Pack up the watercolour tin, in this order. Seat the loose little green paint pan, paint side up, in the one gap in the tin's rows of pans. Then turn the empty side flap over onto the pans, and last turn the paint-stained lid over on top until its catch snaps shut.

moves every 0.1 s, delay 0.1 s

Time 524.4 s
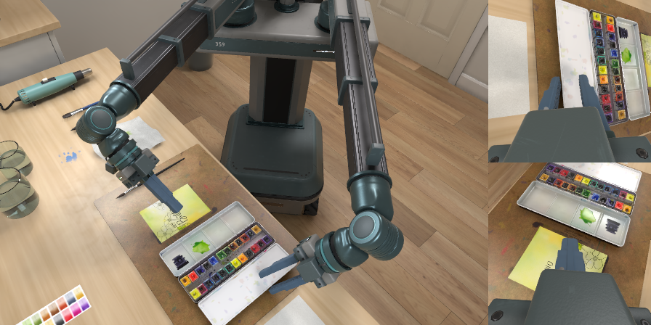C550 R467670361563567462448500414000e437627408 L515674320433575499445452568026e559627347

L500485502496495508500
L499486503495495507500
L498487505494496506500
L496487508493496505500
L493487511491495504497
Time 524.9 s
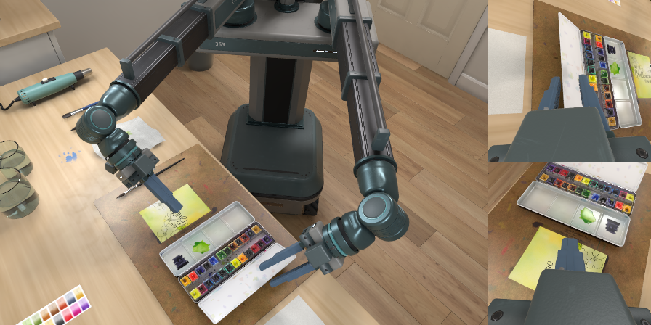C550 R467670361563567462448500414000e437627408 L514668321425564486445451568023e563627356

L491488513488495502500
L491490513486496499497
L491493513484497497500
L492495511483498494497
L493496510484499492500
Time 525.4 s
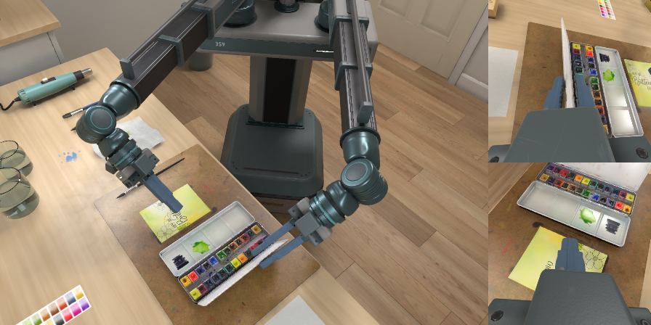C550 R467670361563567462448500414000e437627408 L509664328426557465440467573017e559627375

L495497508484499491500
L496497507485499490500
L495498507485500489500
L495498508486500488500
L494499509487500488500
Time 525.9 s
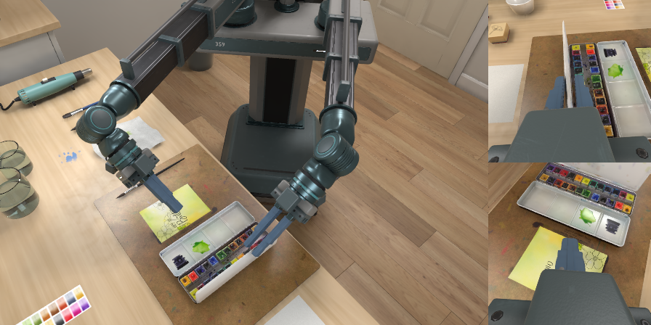C550 R467670361563567462448500414000e437627408 L506663332437557447437501578014e550627390

L493500510489499487506
L491503511490498485500
L491505512493498485500
L490508512498497488500
L490511512502496490500
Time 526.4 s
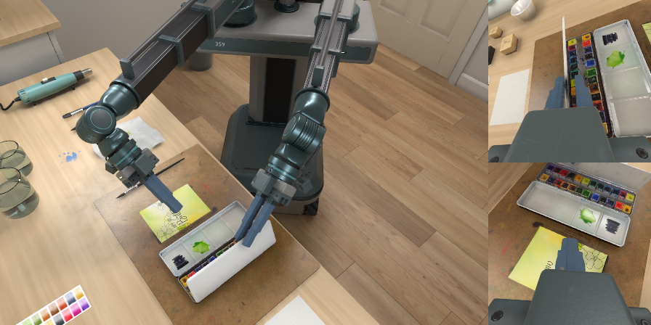C550 R467670361563567462448500414000e437627408 L501665337453560435440533573015e538627403

L492513510505496491500
L495513508506496491500
L496512506506497493500
L497509505505497494500
L498505504503498496500
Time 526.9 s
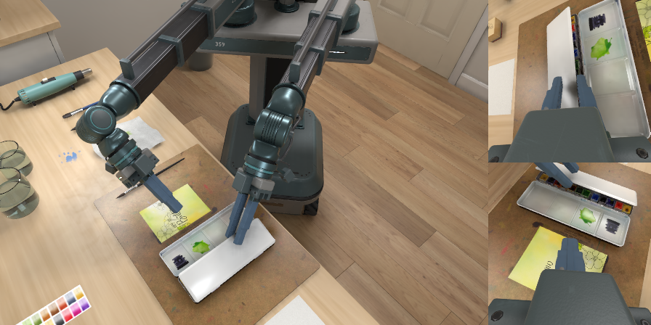C550 R467670361563567462448500414000e437627408 L497672342469571437441537572020e526627405

L499502503502499498500
L499500503
L498499503
L498498504
L498498504
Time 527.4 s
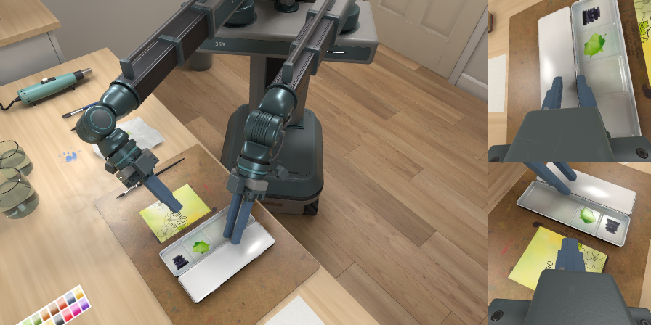C550 R467670361563567462448500414000e437627408 L496674343473575439441537572020e523627405

hold
hold
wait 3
L501498500
hold
hold
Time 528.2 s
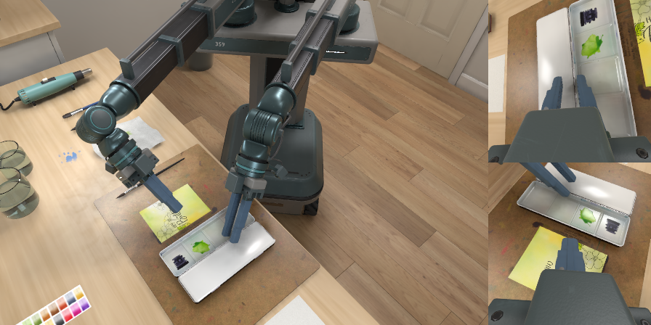C550 R467670361563567462448500414000e437627408 L495674344473575439441537572020e522627406

hold
R502500500501500501500 L493495507501501506496
R503502499501499502500 L485492513502502513500
R503501499501499502500 L486492514503502513500
R502500499 L488494513504501510500
R502500499501500501500 L490495513504501509500
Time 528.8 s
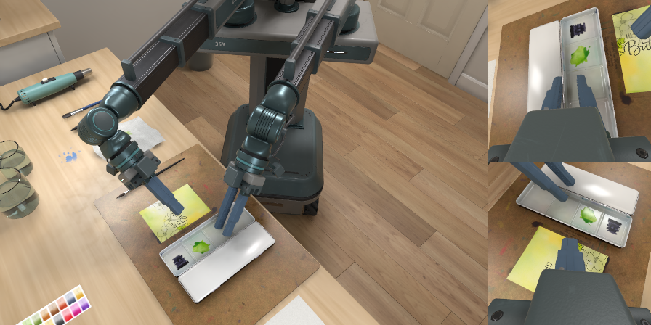C550 R468671360562569463449500414000e439627406 L491673348462572442439527574016e525627408

R502501499501500502500 L490495514505501509500
R503502499501500502500 L488499517508501509500
R503502499501500502500 L486502518511500508500
R503502499501500503500 L490506513511500504500
R503502498501500503500 L495508508509500499500
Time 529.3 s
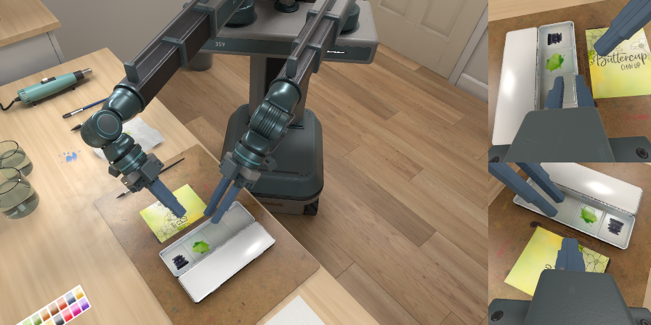C550 R469673359560572465449500414000e441627405 L484672356449572452436506577016e525627410

R504502498501500502500 L498509503507500496500
R503502499501500502500 L499508501505500495500
R502501500
R501499500 L501500501
R501498500500500500500
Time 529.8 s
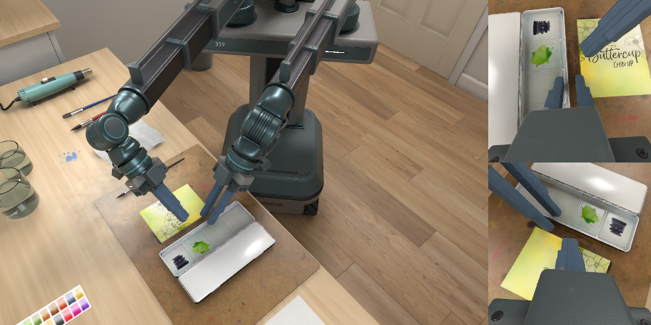C550 R470674358557575466449500414000e443627403 L482677358453579461436500577016e522627406

R500498501 L501498501500500500484
hold
hold
hold
hold
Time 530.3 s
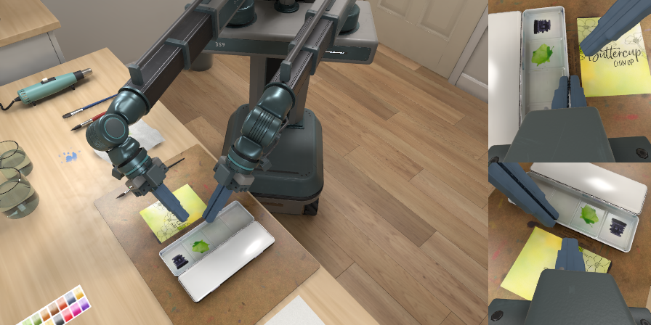C550 R470675358557575466449500414000e443627403 L482677358453579461436500577001e522627407

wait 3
R500498500500499500500 L500495500502500503500
R499498501 L500493500504499508500
R499498501500499500500 L501490500507499512500
L502488500509499514500
L503487499511499514500
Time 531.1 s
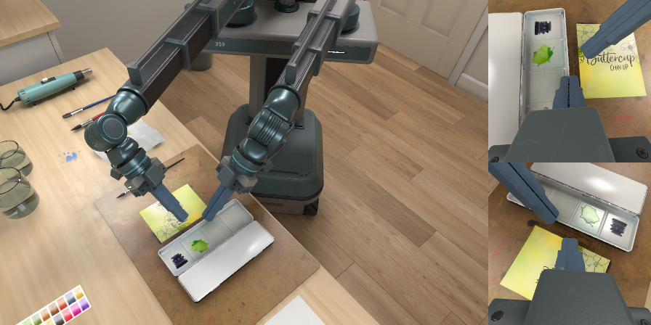C550 R470675358558575467450500413000e443627402 L482675358445576465436488576000e526627404

R501498500 L503486499512499514500
R503498498 L503487498513500512500
R505498495 L503487497514500511500
R508498491 L503488496514501510500
R511498489 L503489497514502508500
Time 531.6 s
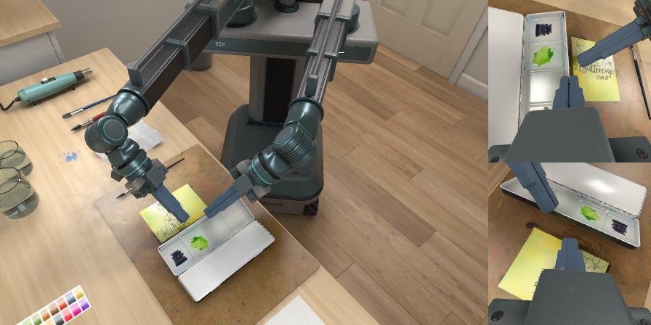C550 R471674357558575467450500413000e443627401 L483669357428567482442456568000e536627393

R511498489 L502493499509501504500
R510498490 L501496500503500501510
R506498495 L501498501500500500509
hold
hold
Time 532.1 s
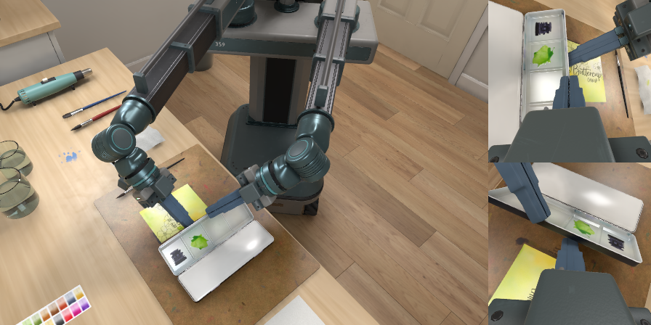C550 R476675351558575467451500413000e447627396 L484667355422562492447442562000e539627386

R500497500 L501497500499500500500
R501496499499500499500 L503492498497497503500
R503494498498500498500 L507486494494494506500
R505491496498500496500 L515481485491492508500
R507488493497500495500 L522482476489492507500
